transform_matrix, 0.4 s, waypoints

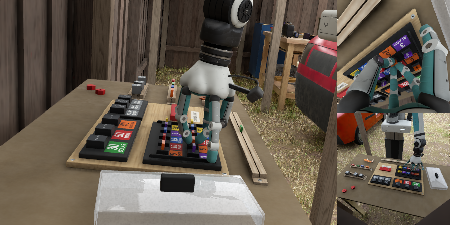R 518 288 908, 14 -1 -99, 99 -4 14, 8, tips 0 -9 145, 89 -29 145, 7 11 147, -8 11 147, -94 -30 144. Base. Camera 592 1028 1153, -3 -96 -26, -100 0 8
matrix: 0.039 0.990 0.138 0.518 0.999 -0.039 -0.007 0.288 -0.001 0.138 -0.990 0.908; gripper: 0.008; thumb: 0.000 -0.009 0.145; index: 0.089 -0.029 0.145; middle: 0.007 0.011 0.147; ring: -0.008 0.011 0.147; little: -0.094 -0.030 0.144
base: 0.000 0.000 0.000

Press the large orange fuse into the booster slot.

matrix: 0.039 0.990 0.132 0.518 0.999 -0.039 -0.006 0.268 -0.001 0.132 -0.991 0.948; gripper: 0.025; thumb: 0.000 -0.020 0.146; index: 0.109 -0.036 0.133; middle: 0.012 0.018 0.147; ring: -0.012 0.017 0.147; little: -0.108 -0.035 0.134
